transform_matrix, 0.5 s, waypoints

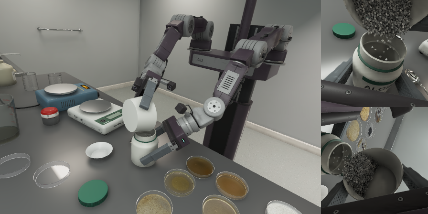R 748 56 171, 77 53 -36, 3 54 84, 98. L 719 55 36, 69 -48 -54, -57 -82 0, 82. Camera 1044 394 408, -69 -59 -41, -68 73 8
right matrix: -0.638 0.028 0.770 0.748 0.658 0.539 0.526 0.056 -0.400 0.842 -0.362 0.171; gripper: 0.098
left matrix: 0.448 -0.572 0.687 0.719 -0.308 -0.820 -0.482 0.055 0.839 0.004 -0.544 0.036; gripper: 0.082

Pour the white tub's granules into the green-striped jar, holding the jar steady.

right matrix: -0.638 -0.007 0.770 0.746 0.646 0.539 0.541 0.057 -0.418 0.843 -0.339 0.171; gripper: 0.096
left matrix: 0.449 -0.572 0.686 0.719 -0.309 -0.820 -0.481 0.055 0.838 0.005 -0.545 0.035; gripper: 0.079
